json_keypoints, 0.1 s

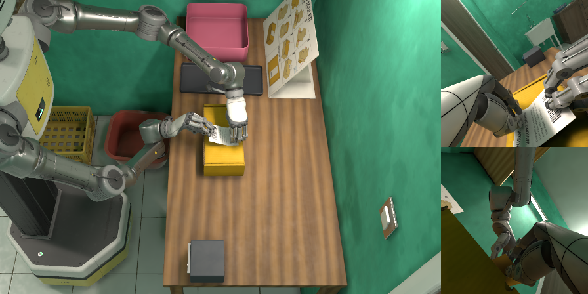R 646 84 913, 95 -24 -19, 23 12 97, 3, tips 16 38 135, 25 57 136, 6 57 135, -11 54 130. L 734 70 897, 6 -25 -97, -24 94 -26, 3, tips 17 -43 134, 25 -62 136, 6 -62 136, -11 -63 132. Base. Camera 668 -899 2418, 1 52 -85, 100 4 4
{"right": {"points": [532.0, 113.5, 936.3, 643.4, 82.9, 901.7, 648.7, 85.6, 924.0], "thumb": [16.4, 37.6, 134.7], "index": [24.9, 56.9, 135.7], "middle": [6.4, 56.8, 135.2], "ring": [-11.1, 54.5, 130.3]}, "left": {"points": [726.0, 99.8, 1012.8, 731.0, 80.4, 894.0, 736.6, 59.1, 899.9], "thumb": [17.3, -42.6, 133.7], "index": [24.6, -61.5, 135.5], "middle": [6.1, -61.6, 135.6], "ring": [-11.4, -62.8, 131.7]}, "base": [0.0, 0.0, 0.000]}

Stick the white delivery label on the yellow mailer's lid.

{"right": {"points": [531.7, 112.8, 939.3, 641.3, 81.1, 897.4, 650.0, 85.7, 934.5], "thumb": [15.3, 29.9, 133.7], "index": [24.9, 68.1, 135.7], "middle": [6.4, 67.5, 135.2], "ring": [-11.1, 66.7, 131.3]}, "left": {"points": [725.5, 99.9, 1003.7, 729.0, 85.7, 883.4, 737.4, 53.4, 892.4], "thumb": [15.3, -31.2, 136.6], "index": [24.6, -61.2, 135.7], "middle": [6.1, -61.5, 135.6], "ring": [-11.4, -62.7, 131.7]}, "base": [0.1, 0.0, 0.000]}
